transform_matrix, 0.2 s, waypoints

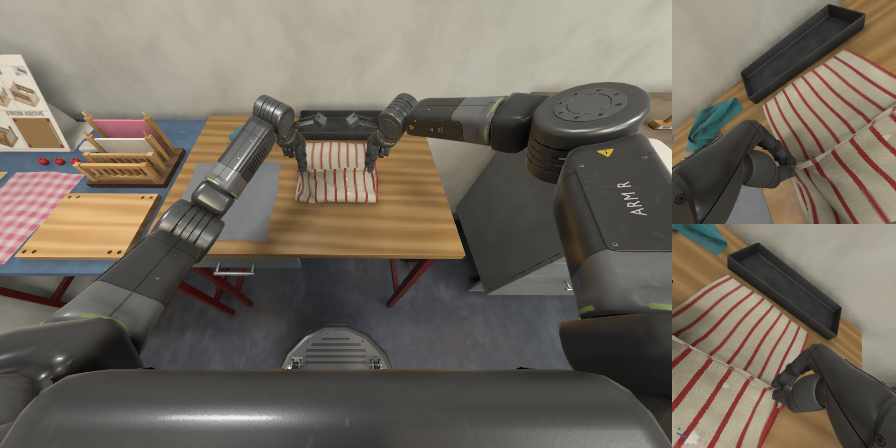R 631 -110 853, -20 9 -97, 98 0 -20, 0, tips 16 37 126, 25 49 125, 8 48 126, -10 43 56, -22 42 51. L 631 107 854, -20 -9 -98, -98 0 21, 0, tips 15 -37 126, 23 -49 125, 8 -50 126, -10 -43 56, -22 -42 51. Base. Head 0 54. Camera 91 0 1358, 54 0 -84, 0 -100 0
right matrix: 0.017 0.979 -0.204 0.631 0.996 0.001 0.089 -0.110 0.087 -0.205 -0.975 0.853; gripper: 0.000; thumb: 0.016 0.037 0.126; index: 0.025 0.049 0.125; middle: 0.008 0.048 0.126; ring: -0.010 0.043 0.056; little: -0.022 0.042 0.051
left matrix: 0.020 -0.979 -0.204 0.631 -0.996 -0.002 -0.087 0.107 0.085 0.205 -0.975 0.854; gripper: 0.000; thumb: 0.015 -0.037 0.126; index: 0.023 -0.049 0.125; middle: 0.008 -0.050 0.126; ring: -0.010 -0.043 0.056; little: -0.022 -0.042 0.051
base: 0.000 0.000 0.000
head: 0.000 0.949

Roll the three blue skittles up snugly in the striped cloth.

right matrix: 0.018 0.979 -0.202 0.635 0.996 0.000 0.089 -0.110 0.087 -0.203 -0.975 0.852; thumb: 0.016 0.057 0.119; index: 0.021 0.040 0.122; middle: 0.006 0.040 0.121; little: -0.021 0.041 0.051
left matrix: 0.020 -0.979 -0.202 0.635 -0.996 -0.003 -0.086 0.107 0.084 0.203 -0.976 0.853; thumb: 0.016 -0.059 0.118; index: 0.021 -0.043 0.123; middle: 0.006 -0.040 0.121; little: -0.021 -0.041 0.052
base: 0.001 0.000 0.000
head: 0.016 0.947
